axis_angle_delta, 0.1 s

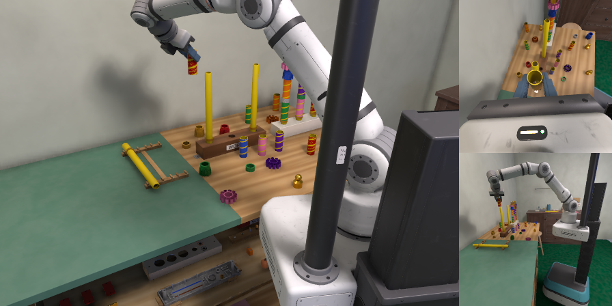R 625 343 1159, 45 -55 -71, -77 -64 0, 28. Base. Camera -639 410 1547, 85 -13 -50, -14 -99 1

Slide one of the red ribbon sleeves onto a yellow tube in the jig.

position: 0.3 -0.3 0.0; gripper: 2.3
